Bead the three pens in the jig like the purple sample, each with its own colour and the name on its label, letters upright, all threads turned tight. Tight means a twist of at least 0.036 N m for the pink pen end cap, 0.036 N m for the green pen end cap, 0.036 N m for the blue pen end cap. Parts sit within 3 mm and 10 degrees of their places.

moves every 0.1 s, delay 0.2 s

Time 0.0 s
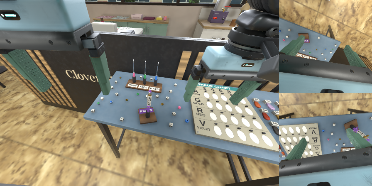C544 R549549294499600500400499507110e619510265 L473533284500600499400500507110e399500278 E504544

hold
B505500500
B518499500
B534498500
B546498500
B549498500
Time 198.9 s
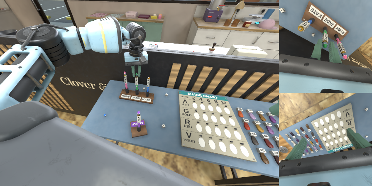C547 R599552277500600501408500538110e638524216 L498591366500600500403499475020e432533327 E522547

L500500500500445500500
L500500500500445500500
L500500500500446500500e500495499
L500500500500446500500
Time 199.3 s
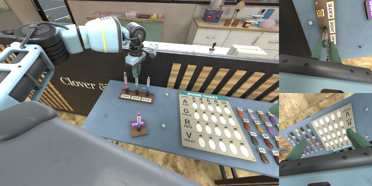C547 R599552277500600501408500538110e638524216 L499591366500600500454499411020e432532327 E522547

L500500500500446500500
L500500500500445500500
L500500500500445500500
L500500500500446500500e501493499
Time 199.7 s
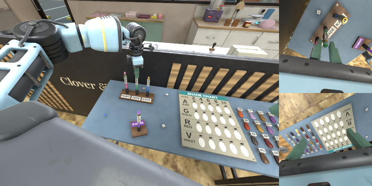C547 R599552277500600501408500538110e638524216 L498591366500600499543499410020e432530327 E522547

L500500500500446500500
L501499500500445500500
L500500500500445500500
L500500500500446500500
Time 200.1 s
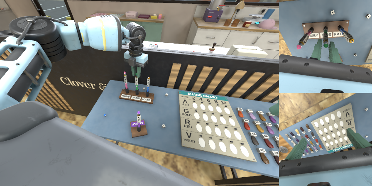C547 R599552277500600501408500538110e638524216 L498591366500600499592500461020e433528326 E522547

L500500500500446500500
L501500500500446500500e504492499
L500500500500445500500
L500499500500445500500
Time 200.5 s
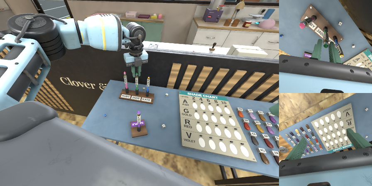C547 R599552277500600501408500538110e638524216 L499591366500600500591500542020e433526326 E522547

L500500500500446500500
L500500500499451500489
L500500500499487500500
L500500500500530500500
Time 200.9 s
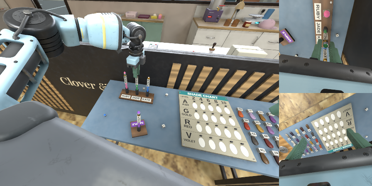C547 R599552277500600501408500538110e638524216 L499591366500600500530500595020e434523326 E522547

L499500500500550500500e498502500
L500500500500555500500
L500501500501555500500
L500501500501555500500
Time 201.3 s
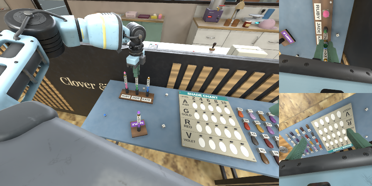C547 R599552277500600501408500538110e638524216 L499591366500600499559500581012e434524326 E522547

L500501500500554500500
L499501500500554500500
L499501500500555500500
L500501499500555500500e499502500
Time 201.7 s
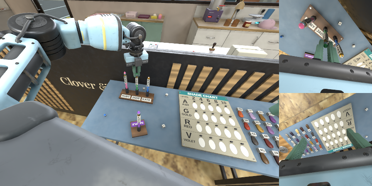C547 R599552277500600501408500538110e638524216 L499591367500600500599500511012e433527326 E522547

L499501500500555500500
L499501500500555501500
L499501500500554501500
L499501500500555500500
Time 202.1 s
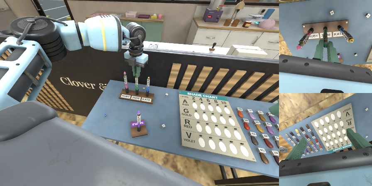C547 R599552278500600501408500538110e638524216 L499591367500600500581500441012e432528327 E522547

L499501500500554500500
L499501500500554500500e499501500
L499501500500555500500
L499501500500554500500
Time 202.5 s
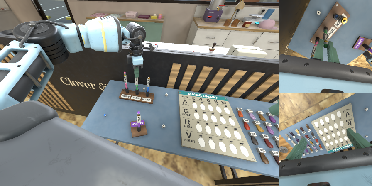C547 R599553278500600501408500538110e638524216 L499591367500600500512500401012e432531327 E522547

L499501500500555500500
L499501500500555500500
L499501500500554501500
L499501500500555501500e501501500
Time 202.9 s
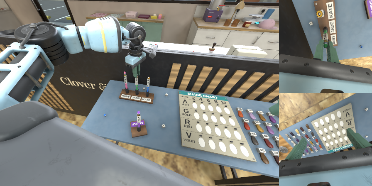C547 R599552277500600501408500538110e638524216 L499591366500600500427500432012e432533327 E522547

L499501500500555500500
L499501500500554500500
L499501500500554500500
L500501500500552500500
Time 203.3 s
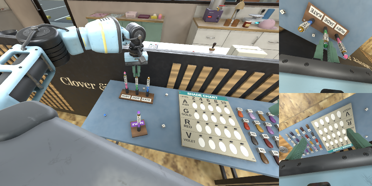C547 R599553278500600501408500538110e638524217 L499591367500600500400500498012e432533327 E522547

L500501500500534501500
L499501500500512501500
hold
L499501500500500500500
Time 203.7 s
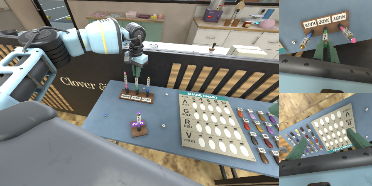C547 R599553278500600501408500538110e638524217 L499591367500600500422500563012e432535327 E522547

L500501500500498500510
L500501500500479500508e500496500
L500501500500457500500
L500499500500448500500
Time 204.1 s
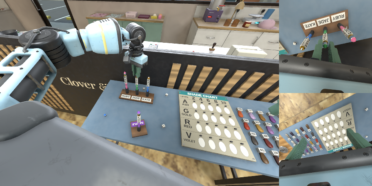C547 R599553278500600501408500538110e638524216 L499592366500600500420500560022e432535327 E522547

L501498500500446500500
L500500500500446500500e501495499
L500500500500445500500
L500499500500445500500
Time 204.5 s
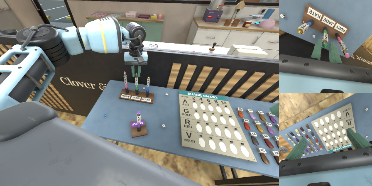C547 R599552277500600501408500538110e638524216 L499591366500600500401500486020e432533327 E522547

L500501500500446500500
L500500501500446500500
L500500500500446500500e500495499
L500500500500445500500
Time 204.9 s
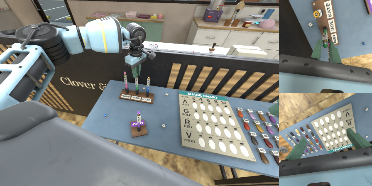C547 R599553278500600501408500538110e638524216 L499592367500600500444500417020e432532327 E522547

L501499500500445500500
L501500500500445500500
L500500500501446500500
L500500500500446500500e501493499
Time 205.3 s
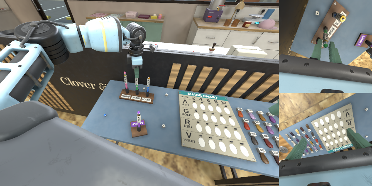C547 R599553278500600501408500538110e638524217 L499591367500600499524499403020e433531327 E522547

L500500500500446500500
L500500500500445500500
L500500500500445500500
L500499500500445500500
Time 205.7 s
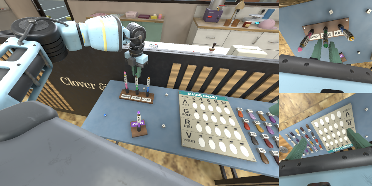C547 R599552278500600501408500538110e638524217 L499592367500600499592500461020e433528327 E522547

L500500500500446500500
L500500500500445500500e502493499
L500500500500445500500
L500500500500446500500
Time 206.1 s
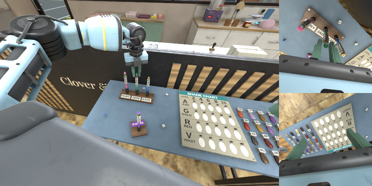C547 R599552277500600501408500538110e638524216 L499591367500600500591500542020e433526326 E522547

L500500499500445500500
L500500500500445500500
L500500500500451500489e502492498
L500500500500487500500
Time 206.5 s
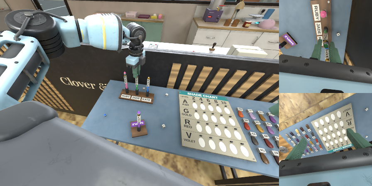C547 R599552277500600501408500538110e638524216 L499591366500600500530500595020e434524326 E522547

L501499500500530500500
L500500500500550500500
L500500500500554500500
L500500500500555500500
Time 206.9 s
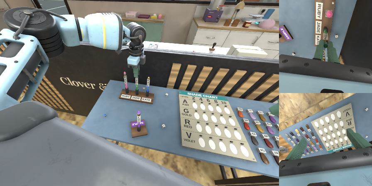C547 R599552277500600501408500538110e638524216 L499591367500600500541500591012e434524326 E522547

L500501500500555500500
L500501500500555500500e499502500
L500501500500554500500
L500501500500554500500
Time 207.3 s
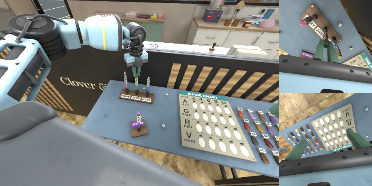C547 R599552277500600501408500538110e638524216 L499591367500600500595500530012e433527326 E522547

L500501500500555500500
L499501500500555500500
L499501500500554500500
L500501500500554500500
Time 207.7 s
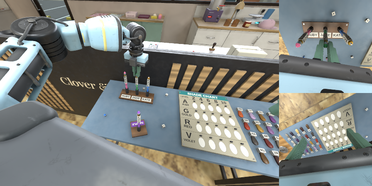C547 R599552277500600501408500538110e638524216 L499591367500600500587500450012e433528327 E522547

L499501500500554500500e499501500
L499501500500554500500
L499501500500554500500
L499501500500555500500
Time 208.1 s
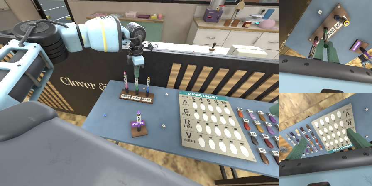C547 R599552277500600501408500538110e638524216 L499591366500600500512500401012e432530327 E522547

L499501500500555500500
L499501500500555500500
L499501500500555500500e500501500
L499501500500554500500
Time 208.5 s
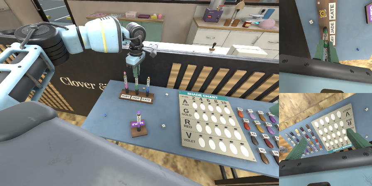C547 R599552277500600501408500538110e638524216 L499591366500600500442500418012e432532327 E522547

L500501500500554500500
L499501501500554500500
L500501501500555500500
L500501500501555500500
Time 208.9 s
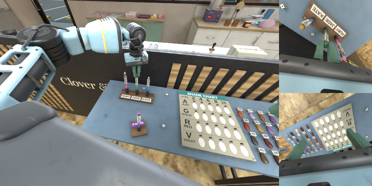C547 R599553278500600501408500538110e638524217 L499592367500600499400500497012e432534327 E522547

L500501500501552500500e499500500
L500501501500534500500
L500501500500512500500
hold
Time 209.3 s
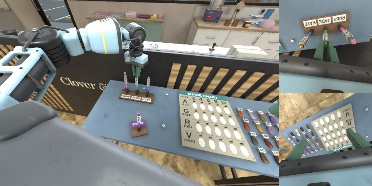C547 R599553278500600501408500538110e638524217 L499591367500600500420500560012e432534327 E522547

L500501500500500500500
hold
L500501500500497500508
L500501500500478500500
L500501500500457500500
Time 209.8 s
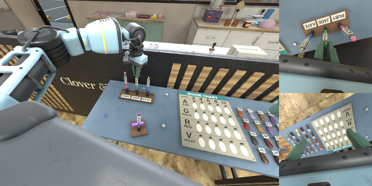C547 R599552278500600501408500538110e638524217 L499591367500600500423500564012e432534327 E522547

L500499500500447500500
L500499500500446500500e501495500
L501500500500446500500
L501500500500446500500
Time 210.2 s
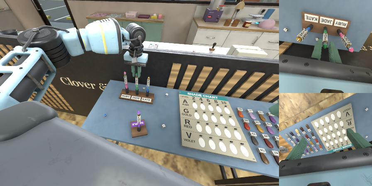C547 R599552278500600501408500538110e638524216 L499592366500600500401500516020e432534327 E522547

L500499500500446500500
L499500500500445500500
L500500500500445500500e500495499
L500500500500446500500
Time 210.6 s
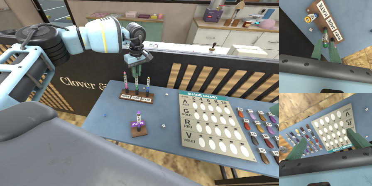C547 R599552277500600501408500538110e638524216 L499591366500600500421500439020e432532327 E522547

L500500500500445500500
L500500500500445500500
L500500501500445499500e501494499
L500500500500445499500
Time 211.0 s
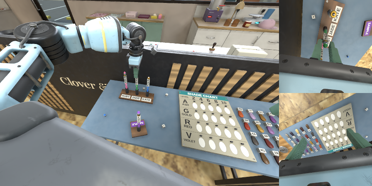C547 R599552277500600501408500538110e638524216 L499591366499600500493500400020e432531327 E522547

L500499500500446500500
L500501500500445501500
L501500500500446500500
L501500500500446500500
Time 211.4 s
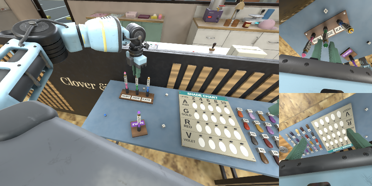C547 R599553278500600501408500538110e638524217 L499592367500600500569500428020e433530327 E522547

L500500500500445500500e501493499
L500500500500446500500
L500500499500446500500
L500499500500445500500
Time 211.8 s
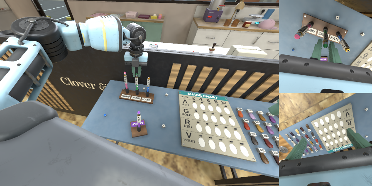C547 R599552277500600501408500538110e638524216 L499591366500600500599500513020e433527326 E522547

L500500500500446500500
L500500500500446500500e502492498
L500500500499446500500
L500499500500450500490
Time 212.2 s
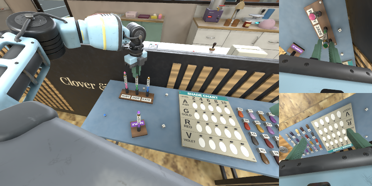C547 R599552277500600501408500538110e638524216 L499591366500600500558500582020e434524326 E522547

L500501500500487500500
L500500500500530500500
L499500500500550500500
L500501500500554500500
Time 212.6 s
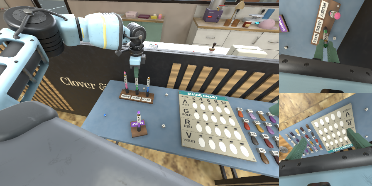C547 R599552277500600501408500538110e638524216 L499591367500600500515500599012e434523326 E522547

L500501500500555500497
L500501500500555500500e498503500
L500501500500554500500
L500501500500555500500
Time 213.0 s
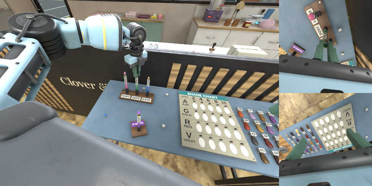C547 R599552277500600501408500538110e638524216 L499591366500600500581500559012e433526326 E522547

L500501500500555500500
L500501500500554500500
L500501500500555500500
L500501500500555500500e499502500
